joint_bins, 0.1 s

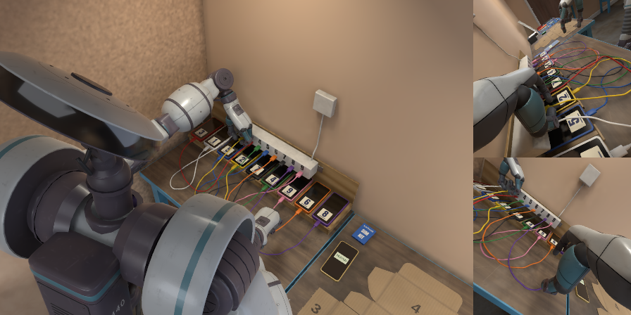R joints -7 30 -28 143 -26 -79 51, 406 -176 107, 28 -9 -96, 94 -19 29, 46, tips 22 13 153, 21 103 153, 9 54 93. L joints 59 13 -30 58 70 -98 -86, 758 81 100, -1 -2 -100, 33 94 -2, 5, tips 24 -40 133, 26 -77 135, 9 -54 93. Torso joints 554. Base. Camera -256 -379 1177, 62 29 -72, 41 -91 -1

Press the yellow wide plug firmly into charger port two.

128 128 128 128 128 128 128 98 128 128 128 128 128 128 128 128 128 128 128 128 128 128 128 128 11 128 128 128 128 128 128 128 128 128 128 128 128 128
